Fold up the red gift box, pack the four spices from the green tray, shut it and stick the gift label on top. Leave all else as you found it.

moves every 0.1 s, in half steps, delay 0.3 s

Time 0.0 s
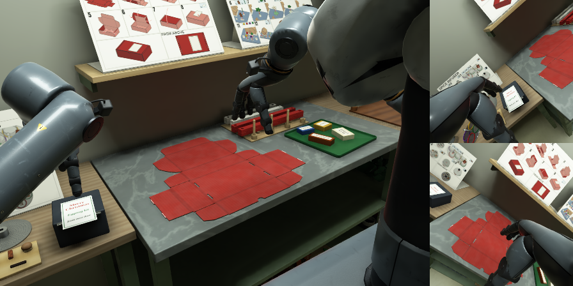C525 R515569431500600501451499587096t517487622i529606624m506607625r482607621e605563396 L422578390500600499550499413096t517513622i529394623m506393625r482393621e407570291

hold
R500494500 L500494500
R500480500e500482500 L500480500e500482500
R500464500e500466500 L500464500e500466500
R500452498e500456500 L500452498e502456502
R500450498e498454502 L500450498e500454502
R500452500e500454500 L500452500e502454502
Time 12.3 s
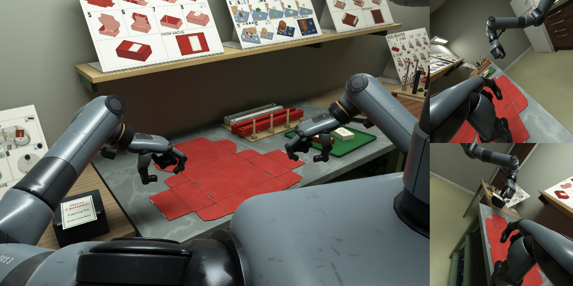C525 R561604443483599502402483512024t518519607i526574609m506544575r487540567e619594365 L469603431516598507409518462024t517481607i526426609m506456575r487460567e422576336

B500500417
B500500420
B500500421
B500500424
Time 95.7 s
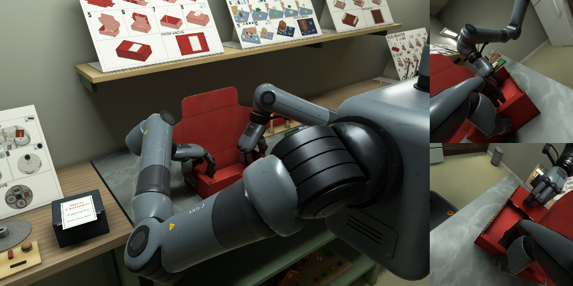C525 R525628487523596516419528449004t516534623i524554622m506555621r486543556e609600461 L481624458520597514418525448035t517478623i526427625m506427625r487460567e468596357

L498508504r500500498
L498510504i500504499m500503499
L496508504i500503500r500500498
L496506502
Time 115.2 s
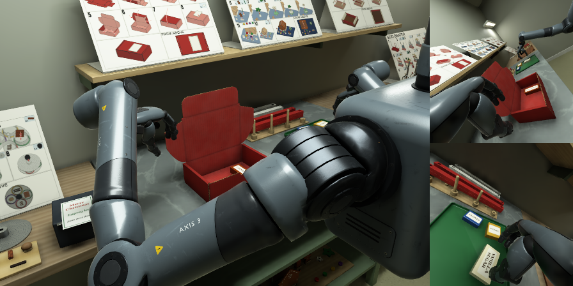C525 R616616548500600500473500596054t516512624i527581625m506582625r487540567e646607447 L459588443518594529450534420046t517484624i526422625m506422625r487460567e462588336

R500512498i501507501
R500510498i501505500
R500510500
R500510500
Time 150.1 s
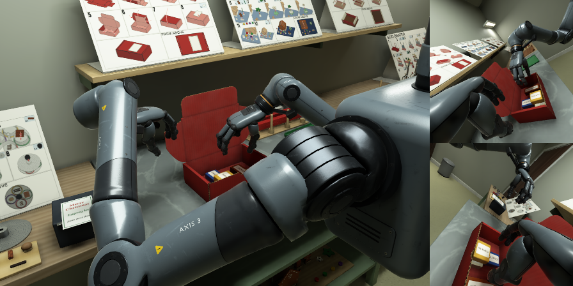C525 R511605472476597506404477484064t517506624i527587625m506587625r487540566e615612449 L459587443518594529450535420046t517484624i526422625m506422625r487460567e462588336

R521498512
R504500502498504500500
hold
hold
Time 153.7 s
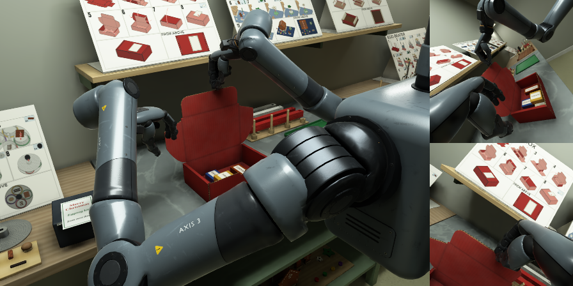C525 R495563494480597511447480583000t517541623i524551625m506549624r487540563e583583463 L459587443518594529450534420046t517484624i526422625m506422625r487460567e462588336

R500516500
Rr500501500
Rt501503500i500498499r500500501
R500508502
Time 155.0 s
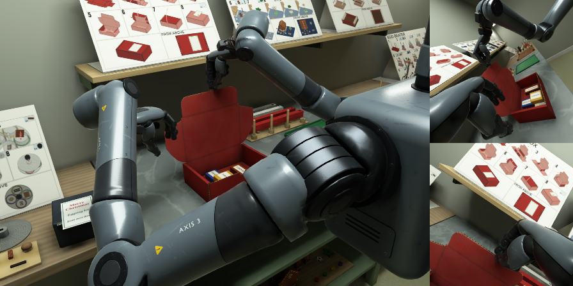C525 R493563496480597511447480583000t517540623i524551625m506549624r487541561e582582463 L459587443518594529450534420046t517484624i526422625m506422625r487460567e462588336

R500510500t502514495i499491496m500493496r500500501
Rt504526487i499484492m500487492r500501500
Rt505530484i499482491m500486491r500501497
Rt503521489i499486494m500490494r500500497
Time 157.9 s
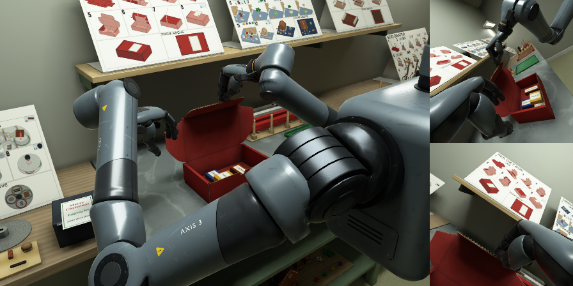C525 R501573484465586536453450573000t516545621i524551625m506547623r486543556e600601458 L459587443518594529450535420046t517484624i526422625m506422625r487460567e462588336

R502548496522500516500t503514494i499488495m500494496r500499502e550526481
R500546502521500514500t502509497i499491497m500496498r500499503e544520484
R498542504519500514500t501504499i499493498m500498500r500499503e535514487
R495540506519500512500t501502500i500496498m500501500r500499503
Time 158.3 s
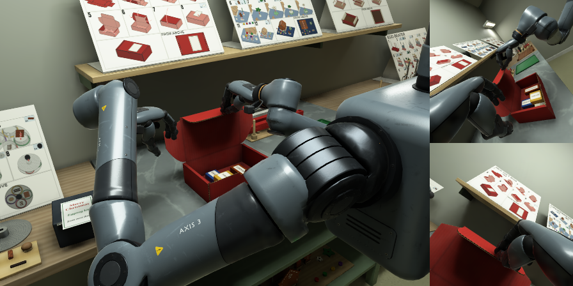C525 R502581482455574551460433562000t516544622i524551625m506547623r486543557e612607454 L459587443518594529450535420046t517484624i526422625m506422625r487460567e462588336

R495538506517500510500t501504499m500500499r500499503
R493534509511500509500t501504499i500497498m500500499
R493532511507498507500t501506498i500497498m500499499r500500502
R495522508t502508497i500496498m500498499r500500501
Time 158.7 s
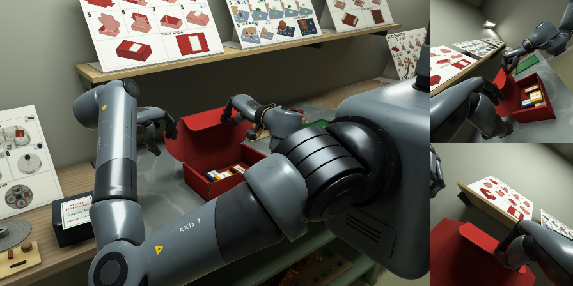C525 R501588483450561561467421552000t516542623i524550625m506548624r487541560e617610452 L459587443518594529450534420046t517484624i526422625m506422625r487460567e462588336

R498510504502500500500t502509497i500495498m500497499
Rt502510496i500494497
R500502502t501503499i500498499m500499500r500500497
Rt501500500i500500499m500502501
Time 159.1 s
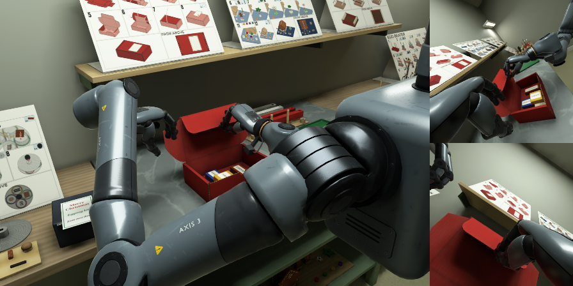C525 R500593485447556564470417547000t516542623i524550625m506549623r487541563e619610451 L459587443518594529450534420046t517484624i526422625m506422625r487460567e462588336

Rr500501499
Rt500500499i500501499r500500501
hold
Rt500501499m500501500
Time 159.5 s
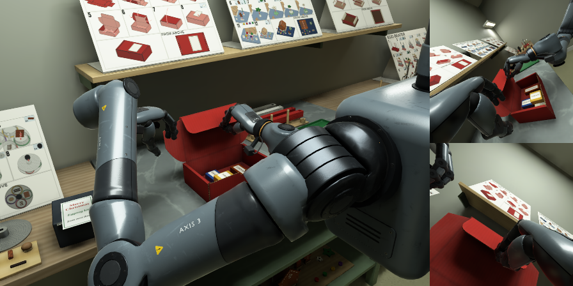C525 R500593485447555564470417547000t516541623i524550625m506549624r487541561e619610451 L459587443518594529450535420046t517484624i526422625m506422625r487460567e462588336

R500498498i500501500 L500500502t500502500i500498500m500498500
R514476479t500494501i501507501m500509502r500500501 L497498510504506500500t500507500i501493500m500493500
R528452459498498498500t500479502i502523503m500522503r500500503 L496496522508510501500t500508500i501492500m500492500
R533450471495486489500t500468501i503532502m500533502r500499505e526484517 L497492526510512501500
R528460497490470477500t500472500i503530500m500525500e546460543 L497492526510514501500
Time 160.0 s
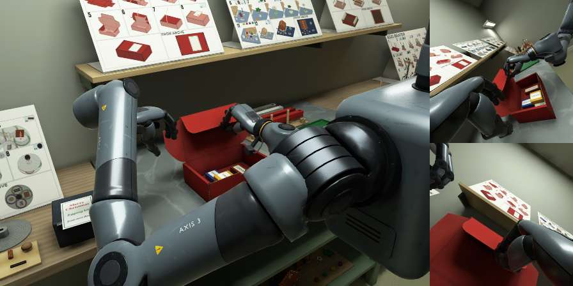C525 R501590483447556564470417547000t516539622i524550625m506551624r487541562e619610451 L459587444519594530449535422050t517486624i527420625m506420625r487460567e462588337

R525468515489460471500i502519498m500520498e557440556 L497492528510514501500
R526470523489458469500i501510497m500515497e560422558 L497494528510514501500
R526470525489458469500t500498500m500512497e560404558 L497494526512514501500
R524472524489458469500t501500500e559388554 L496494524512512501500
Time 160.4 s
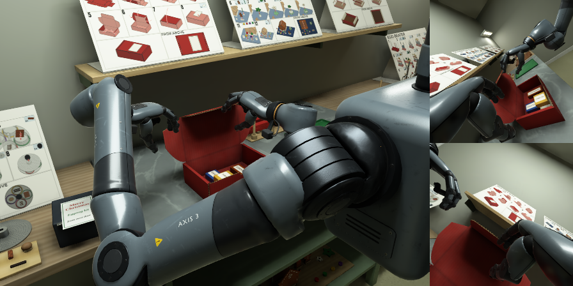C525 R507582480445567550450426544057t516508624i527582627m506582625r487540566e628603458 L458586450521591535441541430062t517492624i527414625m506414625r487460567e461589344

R524474524487458469500e554376548 L495492526510512501500
R525478529487460469500t501501500i500499500m500500501e545370537 L495492526510514501500
R523480532487462469500i500499500m500498501 L497494526510514501500
R518480536487462471500m500496501e506404519 L497494526510512501500
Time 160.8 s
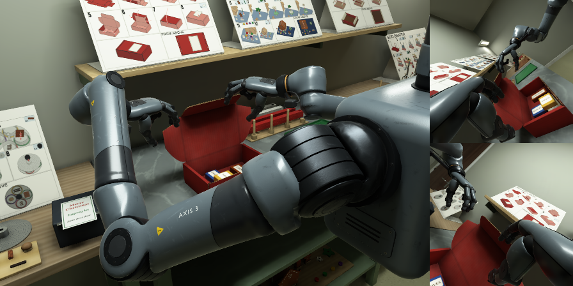C525 R512577484451583527422444529067t516507623i527587625m506593622r487540566e640580470 L457584456525588540434546440062t517492624i527414625m506414625r487460567e461588352

R510482539487462471500m500496501e476444518 L495492526510512501500
R504486539487460471500m500496501e452472519 L495492526512514501500
R502490538495456487500m500497501 L497494528512514501500
R502494538505456513500m500497501 L497496528510514501500
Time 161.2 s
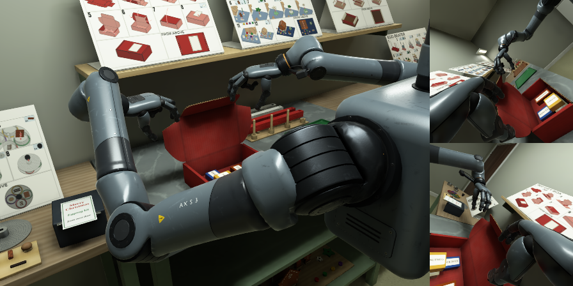C525 R517574490466594507407465508064t517507623i527586625m506590624r487540566e642560474 L457582461528585544429549450062t517492624i527414625m506414625r487460567e462586360

R504500541510458525500 L502494524510514501500
R504502541511460529500 L506492523510512501500
R502504542513458529500 L508494523510512501500
R500508540513458529500 L508496523510514501500
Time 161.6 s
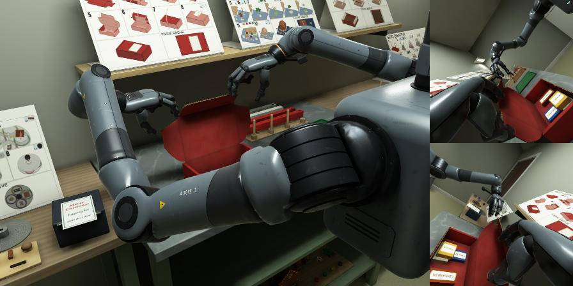C525 R517572498463593498410463476062t517507623i527586625m506586625r487540566e635563476 L457581467533582547423553463062t517492624i527414625m506414625r487460567e463583368

R500516536511458529500 L508496521510514499500
R503524532511458529500m500501500 L510496521510514499500
R502534520510466525500 L515506516512512501500
R501544510508476517500 L521520508510512501500
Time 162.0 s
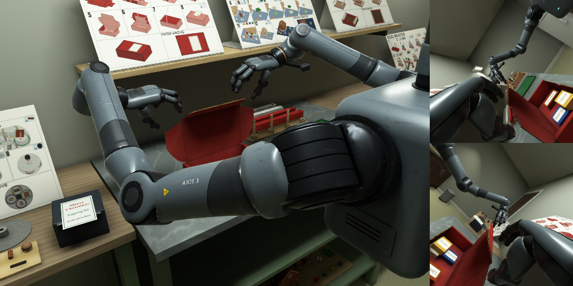C525 R517573506444582491433449447062t517507623i527586625m506585625r487540566e626571476 L459580472538578550420555475062t517492624i527414625m506414625r487460567e464580375

R502534504505486509500 L516518502506508501500
hold
hold
L500500498
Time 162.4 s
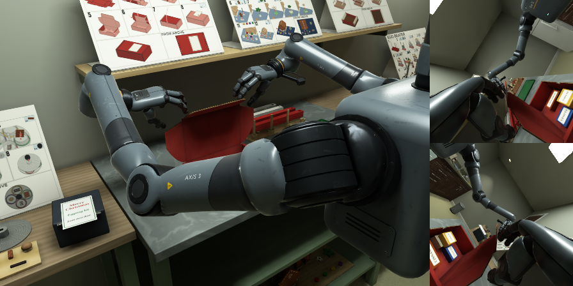C525 R517580509435574484452444432063t517507623i527586625m506586625r487540566e618575475 L462582475542574552418556486062t517492624i527414625m506414625r487460567e466581378

hold
R498510498504498498500 L502510496500500504500
R497522494506498497500 L507522493499498508500
R497526492509504495500 L511526495497494510500
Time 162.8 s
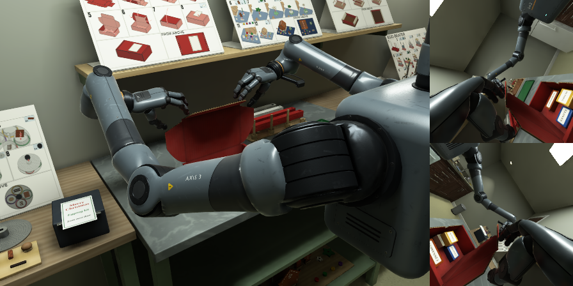C525 R517581509436575484452444432063t517507623i527586625m506586625r487540566e617575475 L462582475542575552418556486062t517492624i527414625m506414625r487460567e466581378

R497522492509512493500e528506499 L510520497497488510500
R499516490507524495500e553510495 L510514497497476508500
R503512488504536496500i500498500 L511510493498464504500
R504512484498540498500 L511508489498460498500
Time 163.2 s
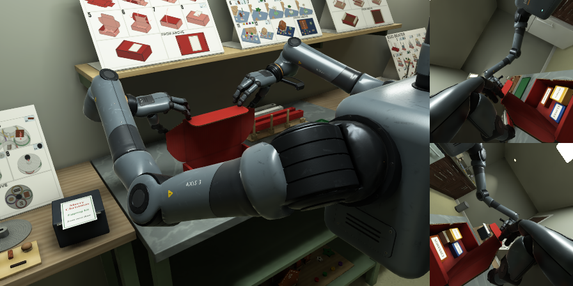C525 R517584508437577490449449431063t517507623i527587625m506586625r487540566e620576475 L464587473535578553416550481062t517492624i527413625m506414625r487460567e466585374

R504510484490540499500 L511508489497460492500e507538432
R500512484486542499500i500497500 L513508493495460487500i500501501
R498512484484542498500 L517508496493460485500
R494510481482538498500m500499500 L518508498492462481500t502500500
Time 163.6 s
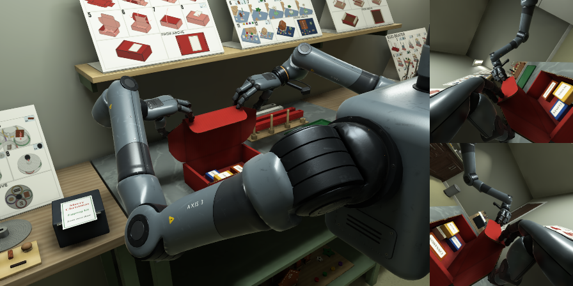C525 R518585505438578505431449448063t516507623i527587624m506586625r487540566e635579472 L466588472520579559425550458062t516492624i527413625m506414625r487460567e467594361

R488510481478534500500t502501501 L520506502490466479500i500502500
R485508486475534506500i500498501 L518506506497468474500t502497500i500499500m500502500
R487508491475536514500t503503501 L513504507505464470500t502492500i500501499m500504499r500500498
R489506491480536516500 L509502507509464475500r500500497e527532469
